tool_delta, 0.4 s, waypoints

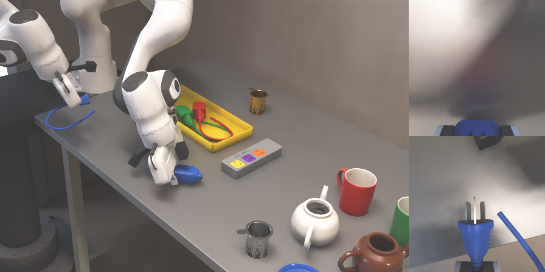R -345 738 1354, 32 93 17, 48 0 -88, 10. L -39 835 1154, 37 93 -5, 14 0 99, 42. Camera 861, 2 53 85, 100 -4 0

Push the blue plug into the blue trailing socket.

R500500500500500500490 L537511484487500468490
